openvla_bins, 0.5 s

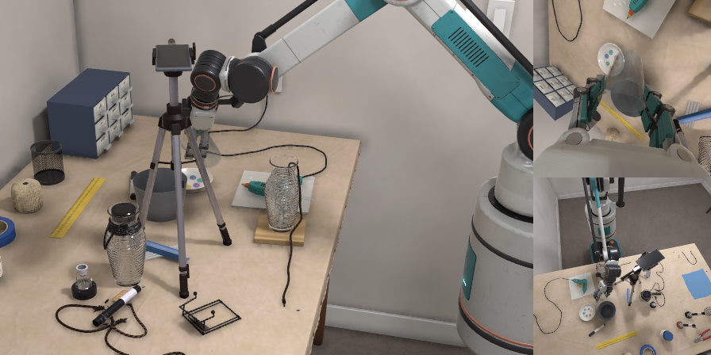R -174 -86 1903, -20 57 80, 7 82 -57, 69. Camera 1017, 3 -88 -47

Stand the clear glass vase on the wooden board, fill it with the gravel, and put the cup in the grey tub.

88 131 135 84 126 187 127
